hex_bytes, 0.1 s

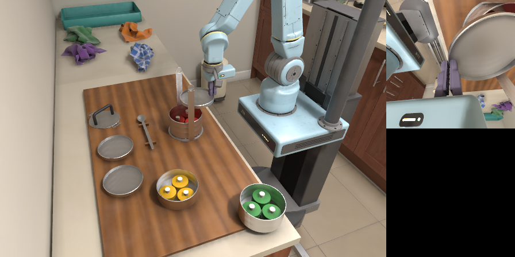R 66 542 893, 1 100 0, -94 1 -34, 3. Base. Camera 1544, 0 62 78, 100 0 0

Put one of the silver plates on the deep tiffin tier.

80080186F800800800FFF800800800
